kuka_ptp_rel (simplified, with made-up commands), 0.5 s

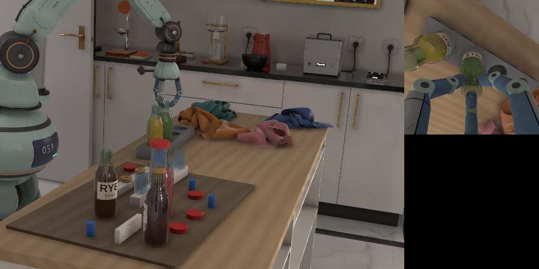R joints -42 29 104 -5 44 -45, 369 326 169, 0 -1 -100, 0 100 -1, 22, tips 0 -19 145, 17 10 145, -17 9 145. Torso joints 319. Base. Camera 1070 -1643 604, -26 93 -25, 96 29 6

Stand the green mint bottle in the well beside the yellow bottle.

PTP_REL {A1 -0.01, A2 0.10, A3 0.09, A4 -0.08, A5 -0.22, A6 -0.31}
GRIP(27.0)
SET_thumb({thumb_x 0.0, thumb_y -30.4, thumb_z 17.0})
SET_index({index_x 35.5, index_y 20.3, index_z 26.7})
SET_middle({middle_x -34.5, middle_y 23.3, middle_z 26.2})
